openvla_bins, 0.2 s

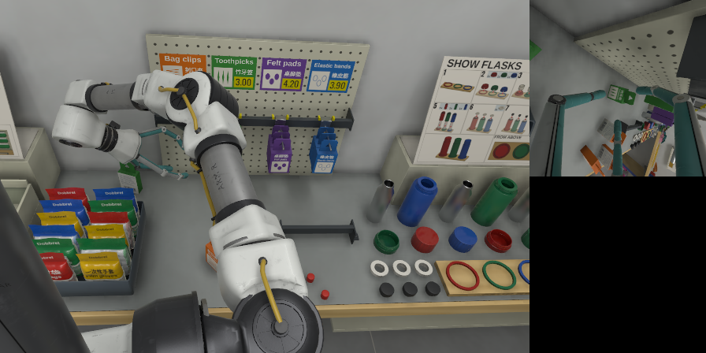R -236 -34 1090, 60 24 76, 79 -34 -52, 72, tips 0 -33 199, 40 24 200, -40 23 199. Base. Camera 925, 9 -69 -72

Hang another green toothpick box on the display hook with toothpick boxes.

150 141 150 128 128 128 104 128 128 128 128 128 128 128 128 128 128 128 128
